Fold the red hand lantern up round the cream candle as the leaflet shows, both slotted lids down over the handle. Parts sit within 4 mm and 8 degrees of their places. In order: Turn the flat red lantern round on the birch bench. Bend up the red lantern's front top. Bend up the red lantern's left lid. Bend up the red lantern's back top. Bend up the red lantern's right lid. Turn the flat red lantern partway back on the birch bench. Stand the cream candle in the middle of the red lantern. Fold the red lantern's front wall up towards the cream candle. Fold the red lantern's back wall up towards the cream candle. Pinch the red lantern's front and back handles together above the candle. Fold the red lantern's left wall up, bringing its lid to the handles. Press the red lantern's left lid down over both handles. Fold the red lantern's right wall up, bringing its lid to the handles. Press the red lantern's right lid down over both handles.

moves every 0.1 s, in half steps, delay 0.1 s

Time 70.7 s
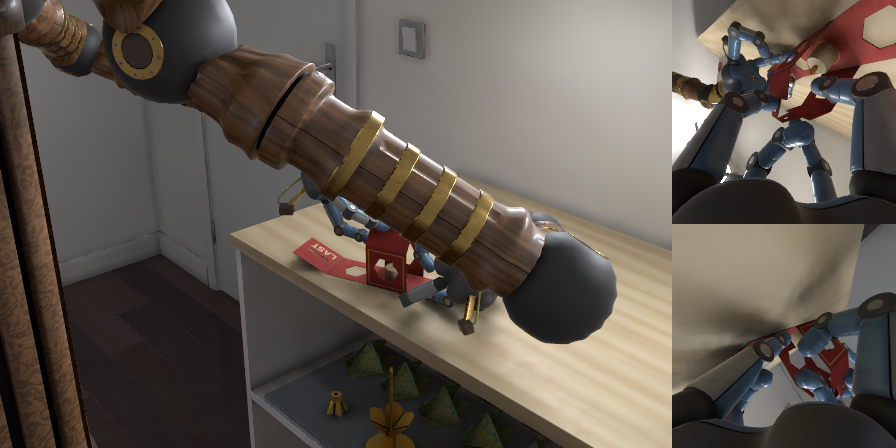C525 R531677561449563559459422548014t500500679i534500632m500534632r466500632e548598423 L515649579574553459454585526015t500560679i522500680m500525623r478500679e367585641

Rt500491504
Rt500492504 Li494500500r506500500
hold
Li494500499r506500499
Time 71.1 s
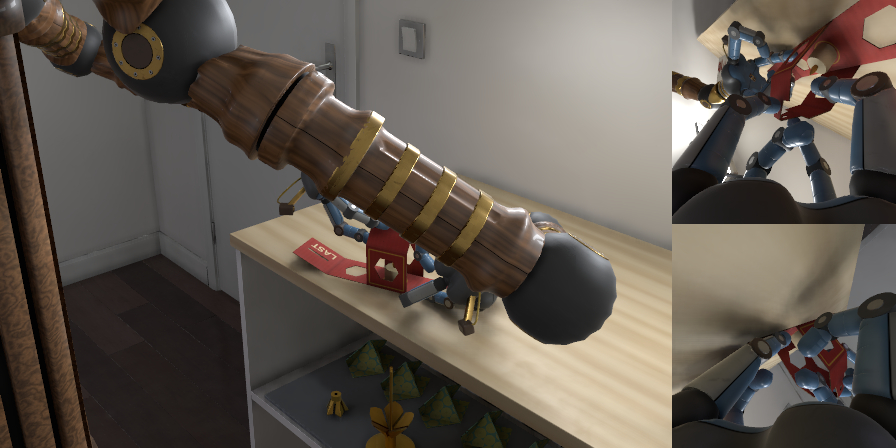C525 R531677561449563559459422548014t500500679i534500632m500534632r466500632e548598423 L515649579574553459454585526015t500560679i519500680m500525623r482500680e367585641

Li494500499r506501499
Li494500499r506501499
Li494500499r506501499
Li494501499r506502499
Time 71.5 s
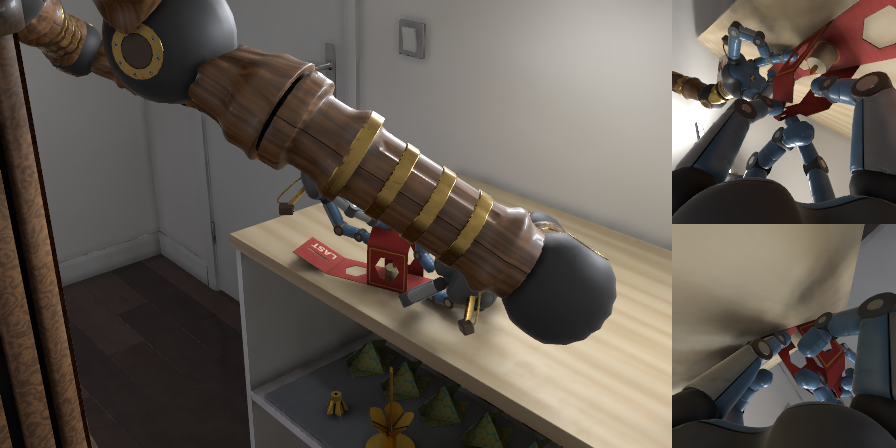C525 R531677561449563559459422548014t500500679i534500632m500534632r466500632e548598423 L515649579574553459454585526015t500560679i515500681m500525623r485500681e367585641

Li493501499r507502499
Li492501497r509502497
Rt500492504
hold
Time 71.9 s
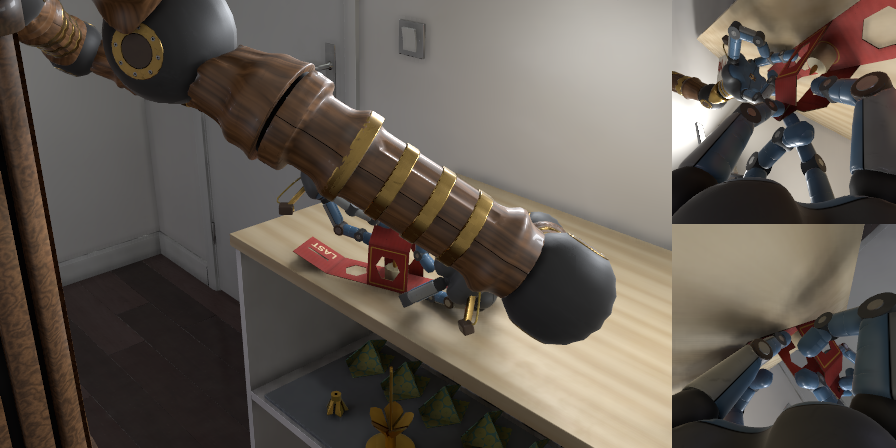C525 R531677561449563559459422548014t500500679i534500632m500534632r466500632e548598423 L515649579574553459454585526015t500560679i511500680m500525623r489501681e367585641

hold
Li500500499r499499499
Li499500498r496498500
Rt500491503 Li500500499r494497501
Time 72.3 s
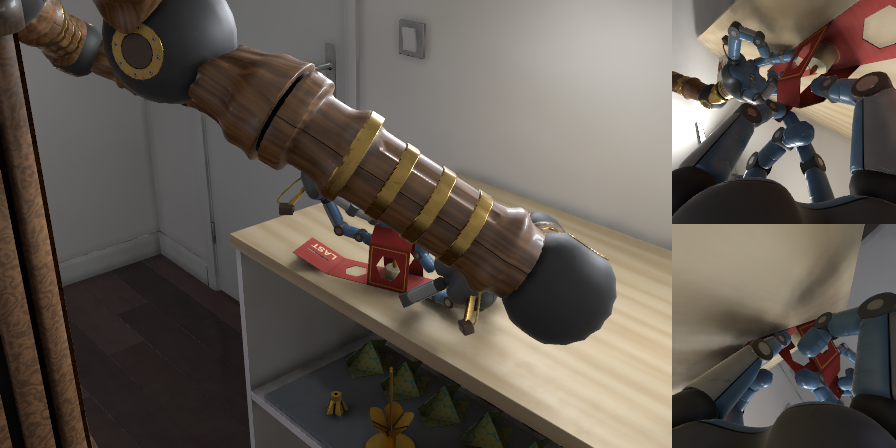C525 R531677561449563559459422548014t500500679i534500632m500534632r466500632e548598423 L515649579574553459454585526015t500560679i511500680m500525623r490500680e367585641

Li497500497r497498500
Li494500496r503499497
Rt500490505 Li492501495r510500494
Rt500489506 L498498498i490501495r513502493
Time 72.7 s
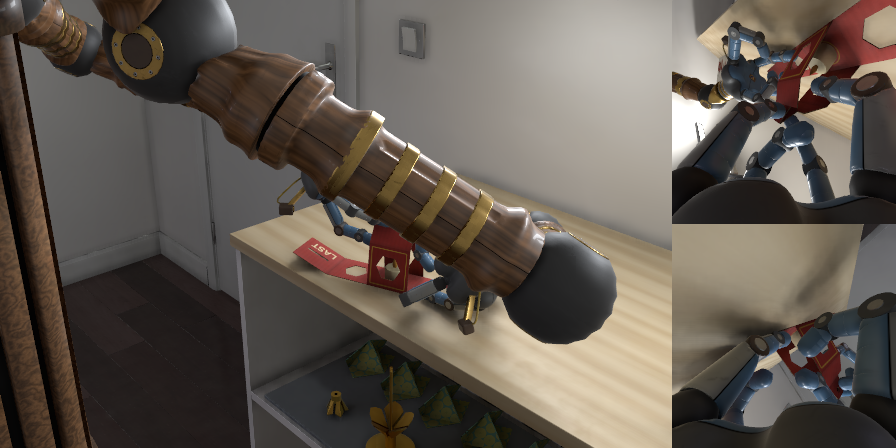C525 R531676562450563559459422548015t500500678i534500632m500534632r466500632e548598423 L515649579574553459454585526015t500560679i510499678m500525623r486498680e367585641

Rt500489506 L498498498
Rt500490505
Rt500493504 Li499500500r506501498
Lr506502499
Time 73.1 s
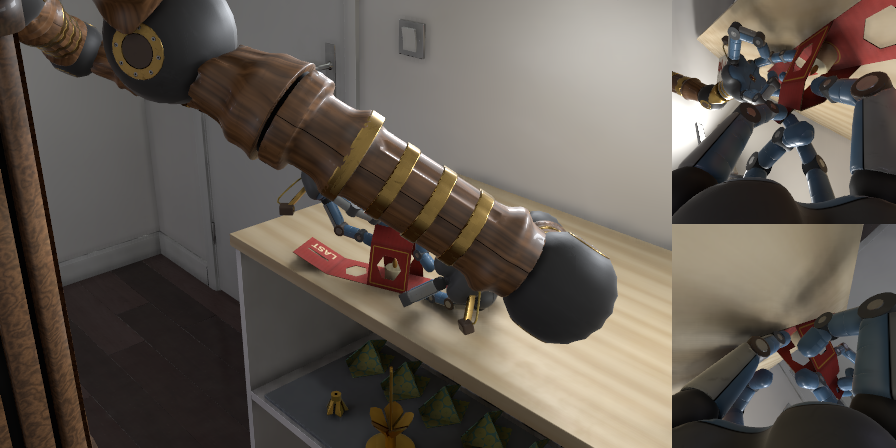C525 R531676561449563559459422548015t500499679i534500632m500534632r466500632e548598423 L515649579574553459454585526015t500560679i508500678m500525623r489500678e367585640

Li499501500
Rt500492504 Li497501498r509502497
Li495501497r510502494
Li493501495r508501495
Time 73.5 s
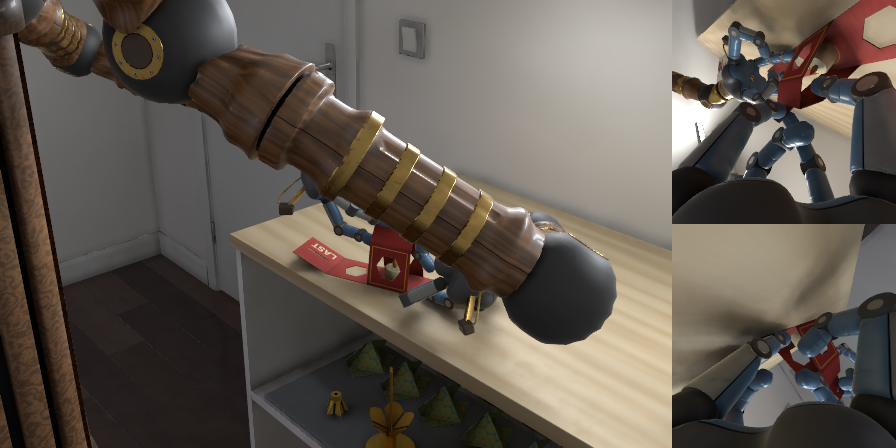C525 R531677561449563559459422548014t500500679i534500632m500534632r466500632e548598423 L515649579574553459454585526015t500560679i510500679m500525623r492500679e367585641

Li491500494r504501497
Li489500493r503501497
Li488499493r502500498
Li489499494r503500497
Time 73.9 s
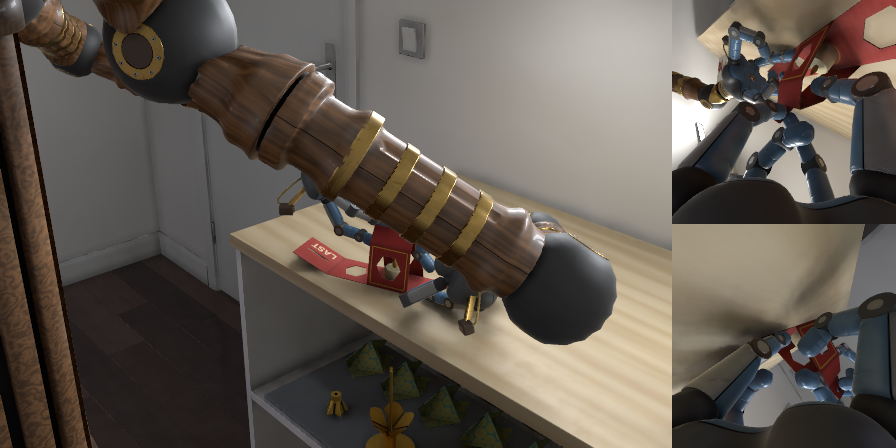C525 R531677561449563559459422548014t500500679i534500632m500534632r466500632e548598423 L515649579574553459454585526015t500560679i508500677m500525623r489500679e367585640

Lr506499496
hold
Rt500491504
hold
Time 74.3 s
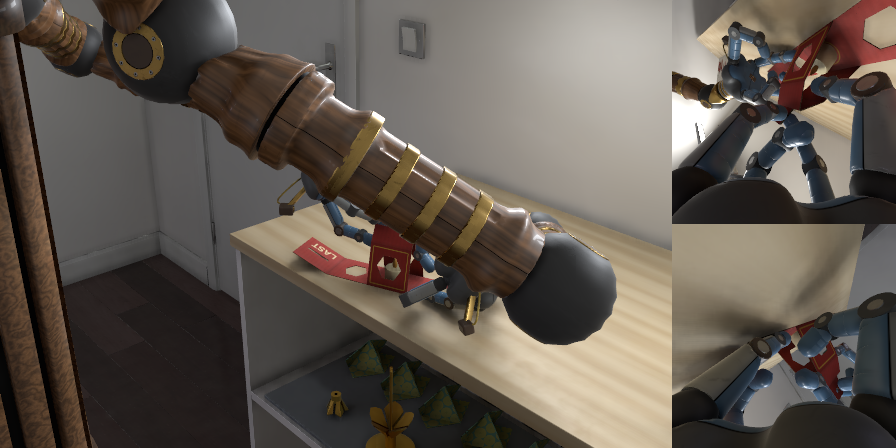C525 R531677561449563559459422548015t500500678i534500632m500534632r466500632e548598423 L515649579574553459454585526015t500560679i507499677m500525623r488499679e367586640

hold
Rt500492504
Rt500493504
Rt500494504 L498502498
Rt500493504 L498506498
L498510498
Rt500493503 L498514498
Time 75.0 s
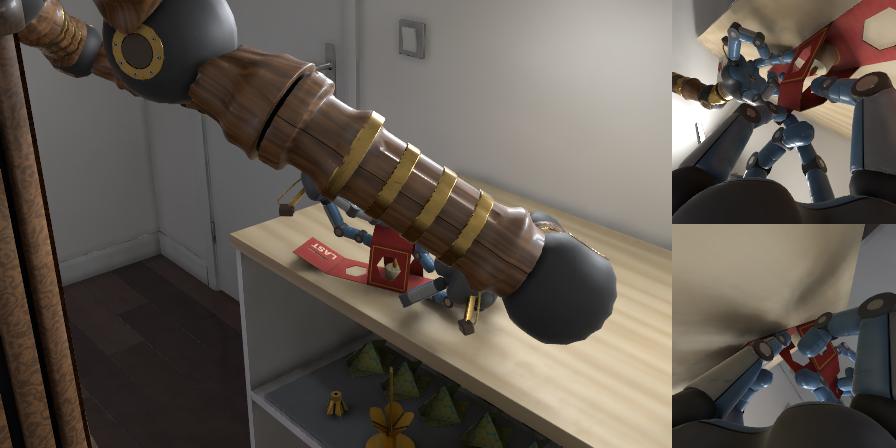C525 R531677561449563559459422548014t500500679i534500632m500534632r466500632e548598423 L515650579574553459454585526015t500560679i507498677m500525623r488498679e367586640

Rt500492504 L498518498e510498501
L498520498
L498520496
Rt500491504 L498520496
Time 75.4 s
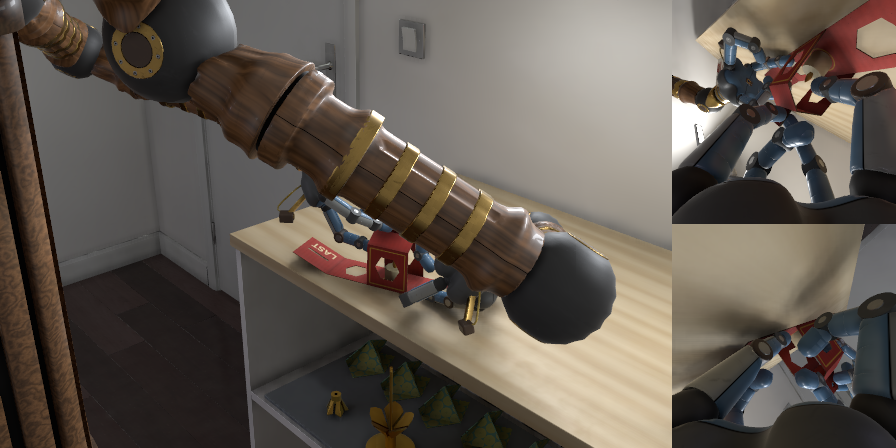C525 R531677561449563559459422548014t500500679i534500632m500534632r466500632e548598423 L515653579574553459454585526015t500560679i506497677m500525623r488498679e368587640

R498498498t500490504 L498512498
R500494498t500491504 L498506498
R500486498 L498502498500500500500
R502478498500498500500t500494503e513482505
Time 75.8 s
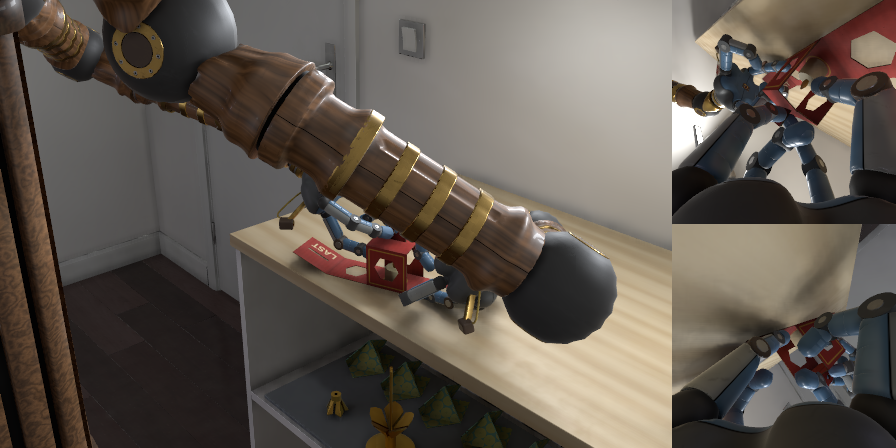C525 R531676561449563559459422548018t500497680i534500632m500534632r466500632e548597422 L515656578574553459454585526015t500560679i506497677m500525623r488498679e368588640

R517468490498484498500e520474520
R538460480496470496500t500506497e525468536
R560458472495458494500t500508496e529462556
R574460471495454494500e533456571
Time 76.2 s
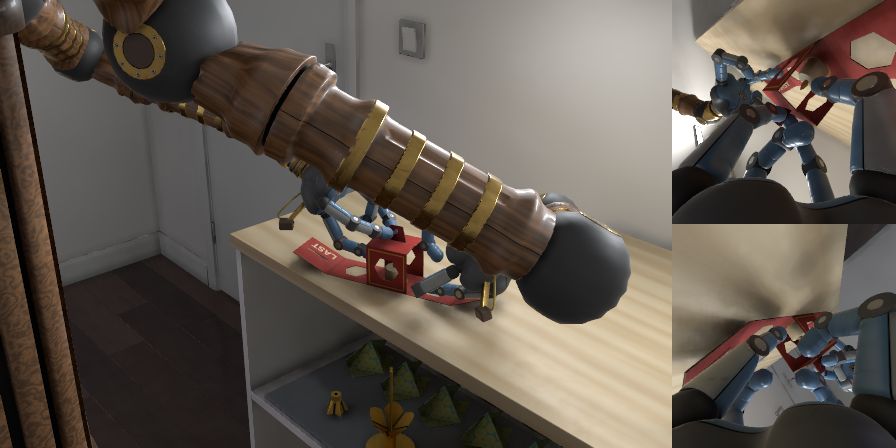C525 R537669558442565549450424542019t500495681i534500632m500534632r466500632e554590428 L515656578574553458454585526015t500560679i506497677m500525623r488498679e368587640

R587472480498468498500e525466570
R595484489498486500500e516480563
R598494493e509488559
R594502495500498500500e506490564
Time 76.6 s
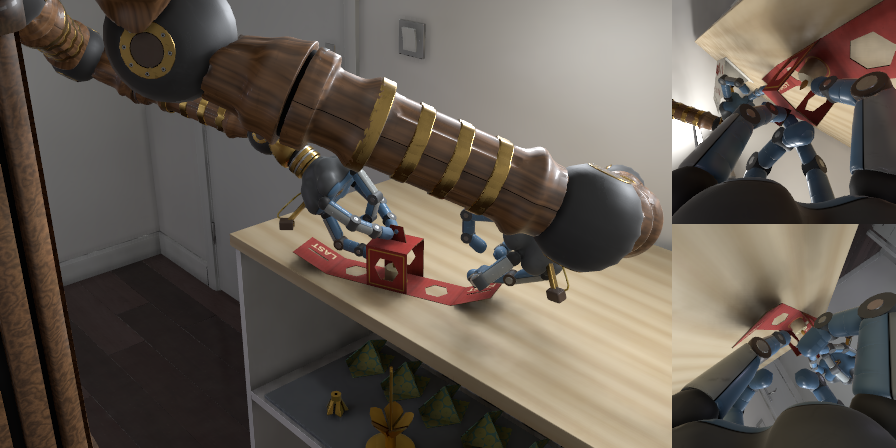C525 R557664554435567536442426533015t500499679i534500632m500534632r466500632e558584440 L515656579574553458454585526015t500560679i506497677m500525623r488498679e368588640

R566522496
R532542497500500498500
R510550497
R502544498
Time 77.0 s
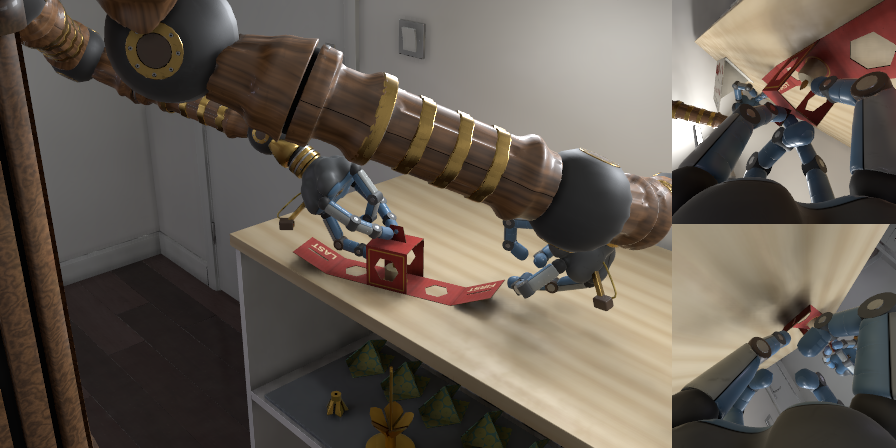C525 R569670553435566536442425532015t500500679i534500632m500534632r466500632e557587449 L515656579574553459454585526015t500560679i506497677m500525623r488498679e368588639

R500526498
hold
R498500498
hold
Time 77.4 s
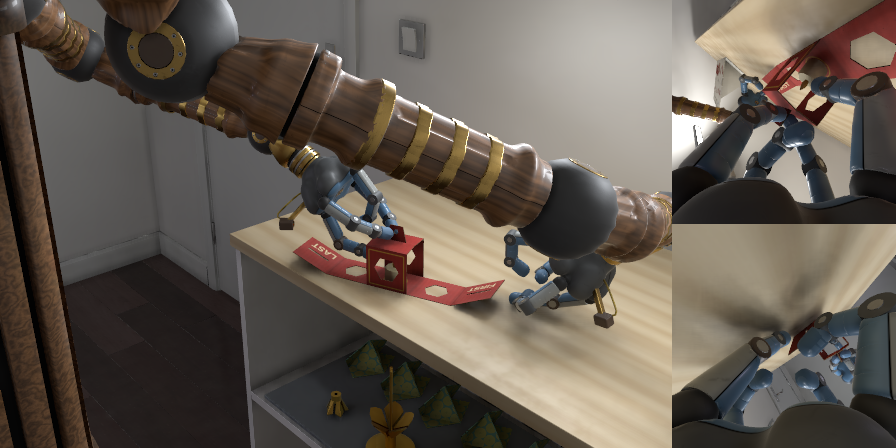C525 R570675553435567536442426532015t500500679i534500632m500534632r466500632e556589450 L515656578574553458454585526015t500560679i506497677m500525623r488498679e368588639

hold
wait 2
R496496498
hold
hold
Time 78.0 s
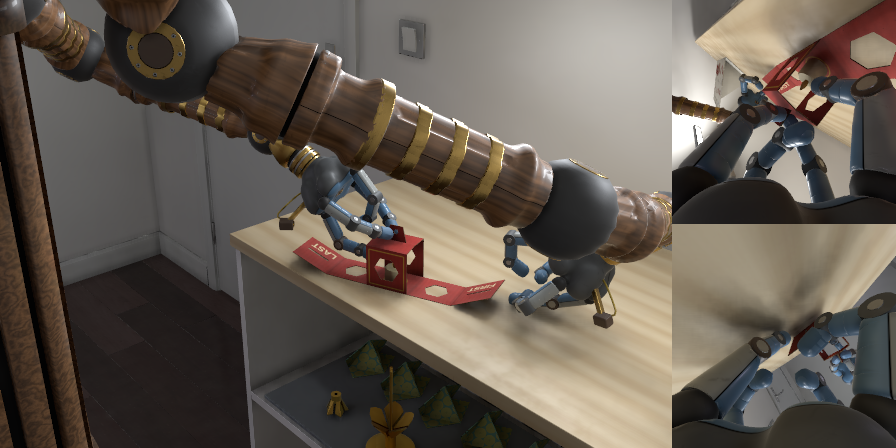C525 R569675553435567536442426533015t500500679i534500632m500534632r466500632e556589450 L515656578574553458454585526015t500560679i506497677m500525623r488498679e368588640

hold
R488500505 L498500496504500498500
R477500510e501500508 L498500496508500495500
R467498515e501498506 L498500496513500493500
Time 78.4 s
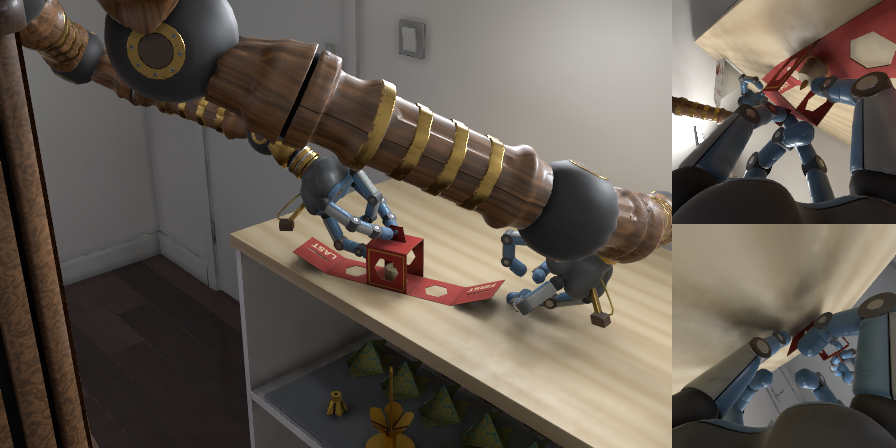C525 R567676554435567536442426533015t500500679i534500632m500534632r466500632e556589449 L515656578575553460456585528015t500560679i506498677m500525623r488498679e367590638

R465496517 L498500496519500490500
R471490513502500502500 L498500498517500490500
R479482508502500504500 L498500498513498493500
R484472505503502506500 L498500498508498495500
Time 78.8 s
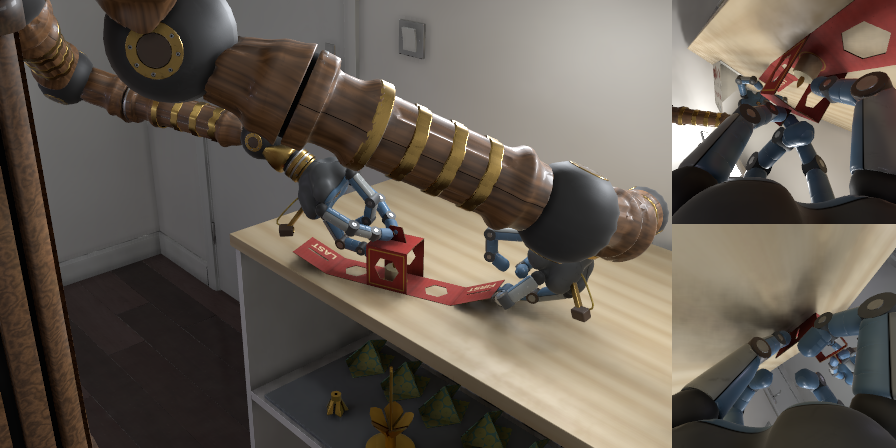C525 R561674557434566537442425532015t500500679i534500632m500534632r466500632e556589448 L515656578579552466461584539015t500560679i506498677m500525623r488499679e362599632

R484466505505500508500 L498500498504500498500
R485460507505500508500
R479458512505500508500e504492502
R475456512505500508500
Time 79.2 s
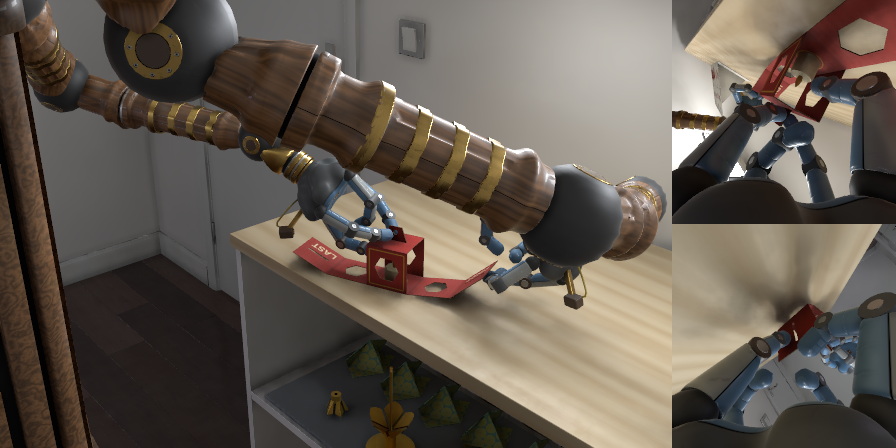C525 R557665559431561539447421530015t500499679i534500632m500534632r466500632e556588446 L515656578579552467462583540015t500560679i506498676m500525623r488498679e361600632

R471458513503500508500
R467458515503500506500
R464460519
R460462520502500502500e507488505
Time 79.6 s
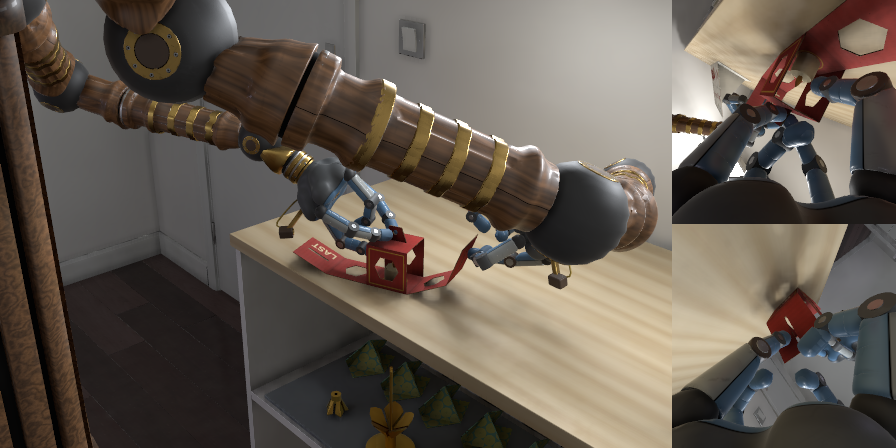C525 R551656563429558540449419529015t500500679i534500632m500534632r466500632e557587444 L515656578579552467462583540015t500560679i506498676m500525623r488499679e361600632

R456466522
R454472522
R452476523
R454480522e501498512 L500498498
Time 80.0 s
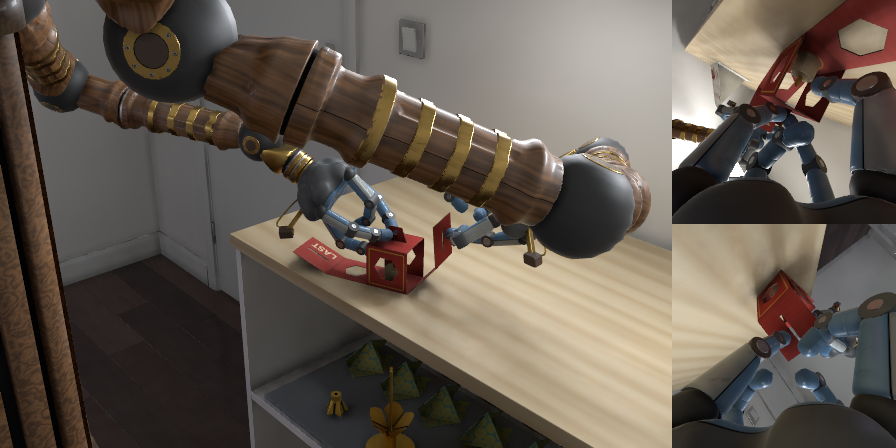C525 R541650568429558540450418528015t500500679i534500632m500534632r466500632e557586444 L515656578579552467462583540015t500560679i506498676m500525623r488499679e361600632

R456486522e502496518
R462492520
R465494517 L498500498
R469496515
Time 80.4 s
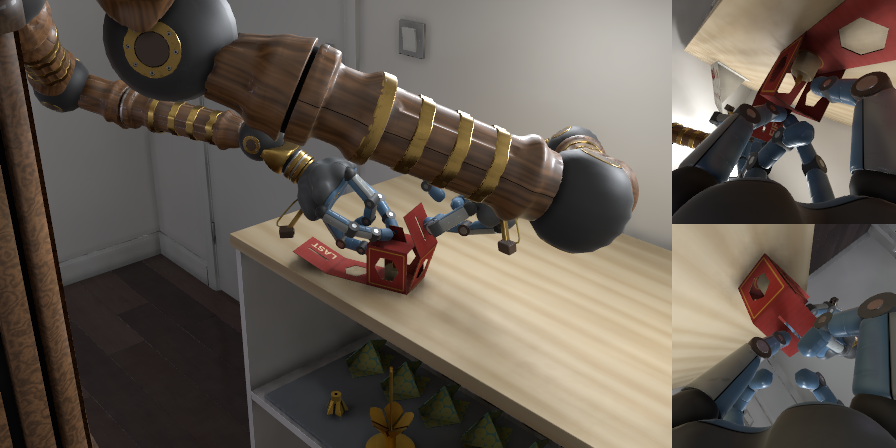C525 R533648573429557540450418528015t500500679i534500632m500534632r466500632e557585446 L515656578579552467462583540015t500560679i506498676m500525623r488499679e361600632

R473500513
R479502510
R483500508
R488500503
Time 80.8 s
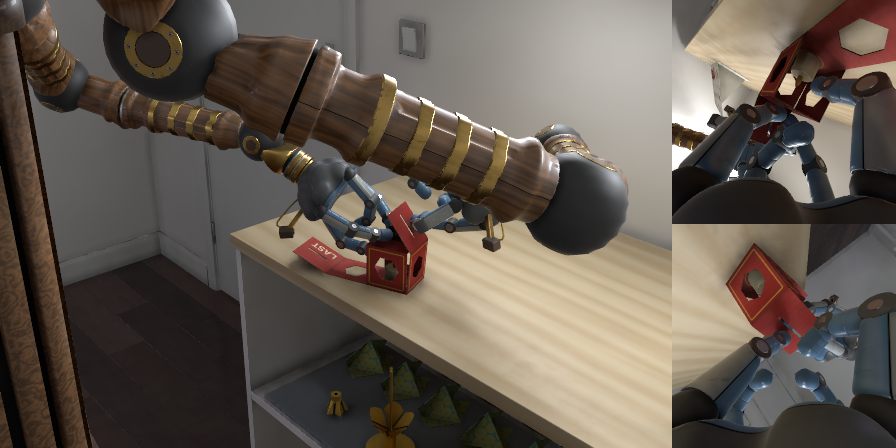C525 R528648576429557540450418528015t500500679i534500632m500534632r466500632e557586447 L515656578579552467462583540015t500560679i506498676m500525623r488499679e361600631

Re503496508
hold
hold
hold
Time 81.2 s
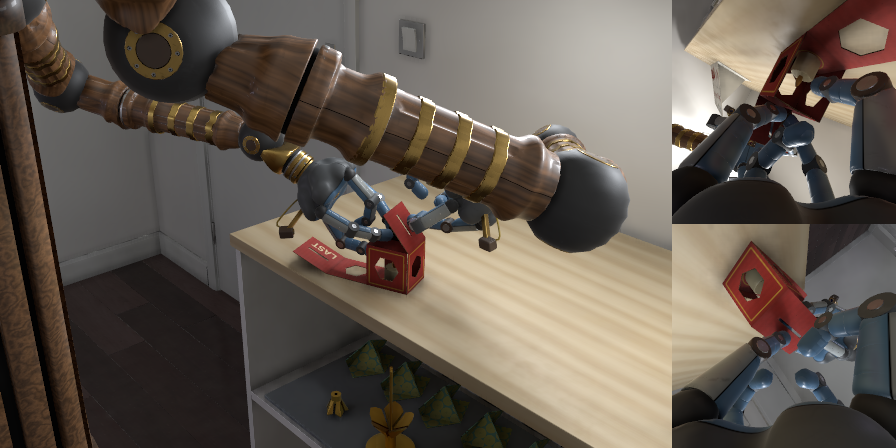C525 R527649576429557540450418528015t500500679i534500632m500534632r466500632e557586447 L515656578579552467462583540015t500560679i506498676m500525623r488499679e361600632

R496500500
R492504501
R492506501500502500500
R492506501
hold
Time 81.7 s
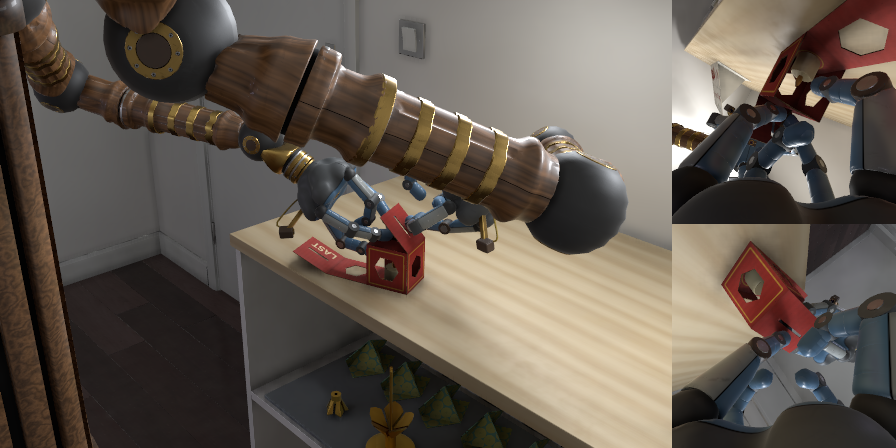C525 R526650577429557541450418529014t500500679i534500632m500534632r466500632e557587447 L515656578579552467462583540015t500560679i506498677m500525623r488499679e361600632

hold
hold
R496502500
R494506503
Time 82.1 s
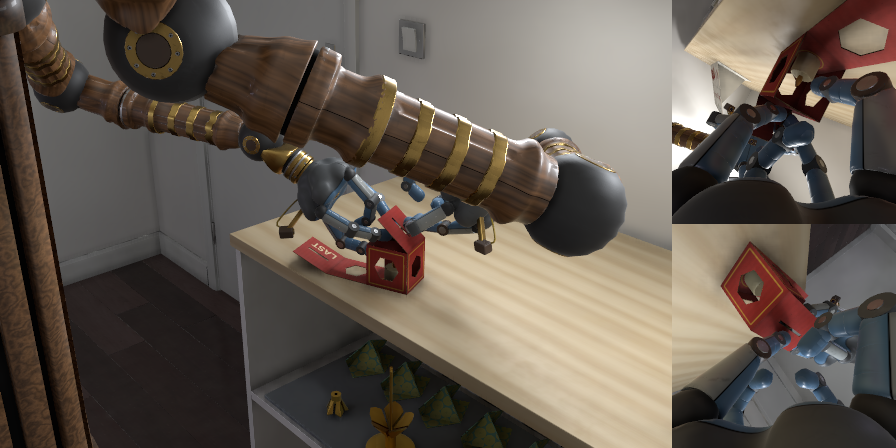C525 R526650577429557541450418529014t500500679i534500632m500534632r466500632e557587448 L515656578579552467462583540015t500560679i506498677m500525623r488499679e361600632

hold
hold
R498498498
hold
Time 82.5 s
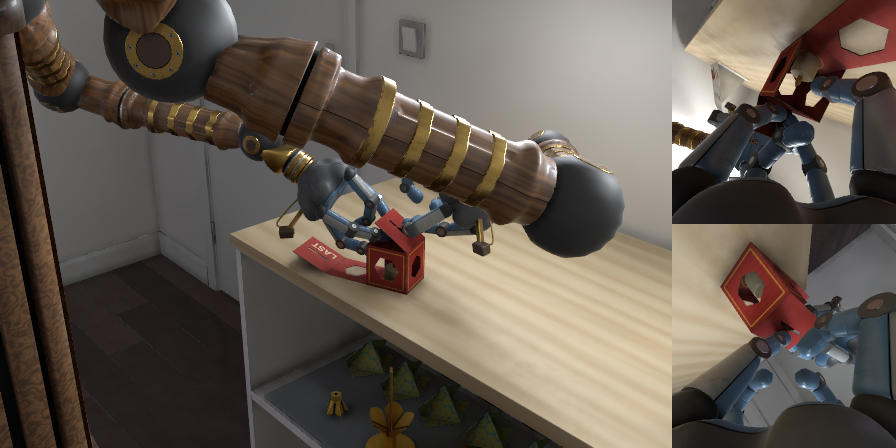C525 R525651577429557541450418529014t500500679i534500632m500534632r466500632e557587448 L515656578579552467462583540015t500560679i506498677m500525623r488499679e361600632

Li506500501r494500501
hold
Li506500501r494500501
Li507500502r496500500
Li504501502r499501499
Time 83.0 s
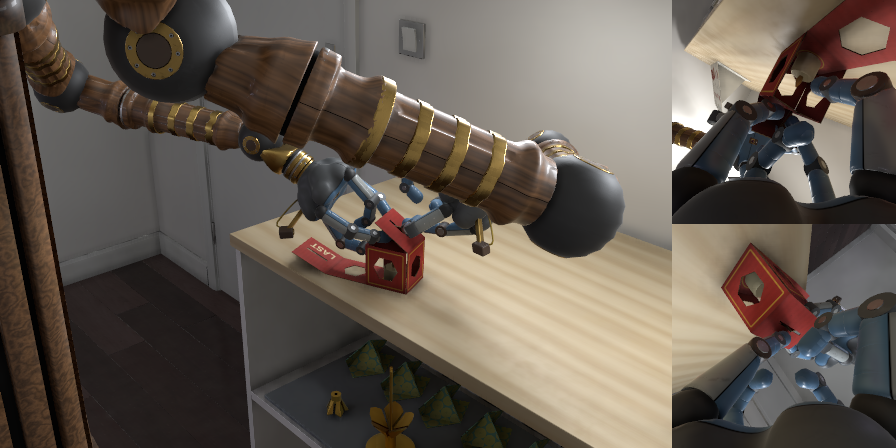C525 R525651577429557541450418529014t500500678i534500632m500534632r466500632e557587448 L515656578579552467462583540015t500560679i512498677m500525623r482499680e361600632

Li503502502r501501499
Rt500500501 Li502503502
Li501505502
Li501505501
